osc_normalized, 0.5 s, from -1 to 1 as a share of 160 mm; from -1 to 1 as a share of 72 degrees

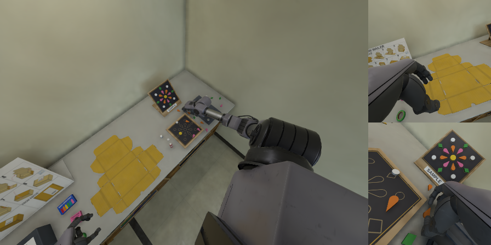R 409 -508 785, 0 0 -100, 100 0 0, 16, tips 16 25 109, 23 67 110, 5 44 74, -11 40 66, -27 38 59. L 440 282 1013, -7 -34 -94, -98 18 1, 50, tips 15 -14 124, 23 -79 125, 5 -79 125, -11 -41 66, -27 -38 59. Base. Head -60 65. Camera 190 -53 1660, 21 -37 -90, -87 -50 0

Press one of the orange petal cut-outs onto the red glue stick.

[0.003, -0.003, -0.018, 0.000, 0.000, 0.000, 0.80, 0.001, -0.010, -0.008, -0.004, -0.040, -0.011, 0.000, 0.000, -0.007, 0.000, 0.000, -0.007, 0.000, 0.000, -0.007, 0.000, 0.000, 0.000, 0.000, 0.000, 0.000, -0.05, 0.000, 0.000, 0.000, 0.000, 0.000, 0.000, 0.000, 0.000, 0.000, 0.000, 0.000, 0.000, 0.000, 0.000, 0.000, 0.000, 0.000, 0.000, 0.000, 0.000]
